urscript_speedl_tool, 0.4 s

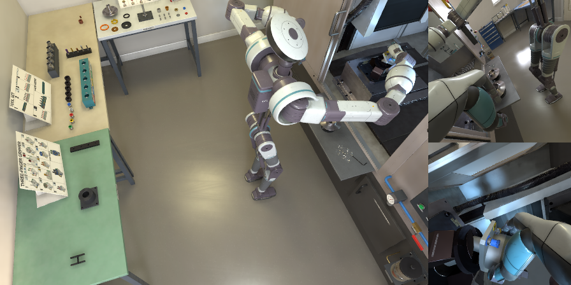R 1125 1487 1586, 49 75 44, -26 -36 90, 86, tips 22 6 153, 30 112 155, 6 112 155. L 529 1611 1705, 1 100 1, -34 -1 94, 19, tips 22 -31 153, 22 -85 155, 9 -55 93. Base. Camera 1805, -4 84 53, 100 5 0

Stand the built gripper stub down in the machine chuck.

speedl(in_tool([0.006, 0.009, -0.010, 0.06, -0.18, -0.14]), a=5) # right
rq_move(104) # right
set_thumb([0.000, 0.000, 0.000]) # right
set_index([0.000, 0.000, 0.000]) # right
set_middle([0.000, 0.000, 0.000]) # right
speedl(in_tool([0.000, 0.000, 0.000, 0.00, 0.00, 0.00]), a=5) # left
rq_move(214) # left
set_thumb([0.000, 0.000, 0.000]) # left
set_index([0.000, 0.000, 0.000]) # left
set_middle([0.000, 0.000, 0.000]) # left
set_base([0.000, 0.000, 0.000])
